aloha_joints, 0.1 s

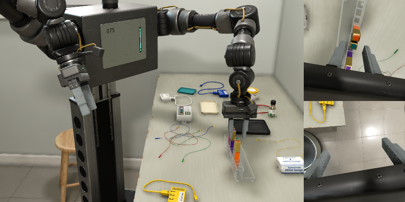R joints -15 132 23 143 -47 1 -65, 419 -349 1122, 43 6 -90, 73 -62 30, 110. L joints 98 16 -112 85 -69 8 -64, 576 146 918, 3 -2 -100, -68 -73 0, 36. Torso joints 750. Camera 1172 -783 1500, -69 61 -39, 67 75 -1
[1.708, 0.284, -1.960, 1.490, -1.200, 0.140, -1.113, 0.33, -0.264, 2.307, 0.399, 2.500, -0.819, 0.013, -1.142, 1.00, 0.750]

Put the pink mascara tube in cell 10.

[1.726, 0.403, -1.942, 1.688, -1.218, 0.089, -1.046, 0.33, -0.263, 2.309, 0.400, 2.501, -0.819, 0.013, -1.140, 1.00, 0.750]
